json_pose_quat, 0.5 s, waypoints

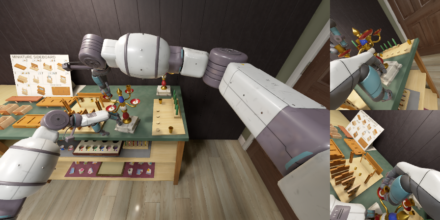R 847 19 226, 2 0 -100, 100 -2 2, 9, tips 9 45 151, 34 71 154, 9 77 154. L 770 41 43, 13 -34 -93, -30 88 -36, 61, tips 22 -17 153, 30 -99 155, 6 -99 154. Base. Head -24 40. Camera 218 -35 560, 70 -32 -64, -41 -91 0
{"right": {"position": [0.847, 0.019, 0.226], "rotation": [0.006, 0.714, 0.700, 0.009], "gripper": 0.009, "thumb": [0.009, 0.045, 0.151], "index": [0.034, 0.071, 0.154], "middle": [0.009, 0.077, 0.154]}, "left": {"position": [0.770, 0.041, 0.043], "rotation": [0.037, -0.160, 0.970, -0.180], "gripper": 0.061, "thumb": [0.022, -0.017, 0.153], "index": [0.030, -0.099, 0.155], "middle": [0.006, -0.099, 0.154]}, "base": [0.000, 0.000, 0.000], "head": [-0.422, 0.690]}

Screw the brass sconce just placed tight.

{"right": {"position": [0.848, 0.019, 0.224], "rotation": [-0.003, 0.720, 0.694, -0.001], "gripper": 0.012, "thumb": [0.009, 0.044, 0.151], "index": [0.035, 0.073, 0.154], "middle": [0.009, 0.078, 0.154]}, "left": {"position": [0.769, 0.041, 0.026], "rotation": [0.025, -0.160, 0.974, -0.161], "gripper": 0.058, "middle": [0.007, -0.091, 0.155]}}
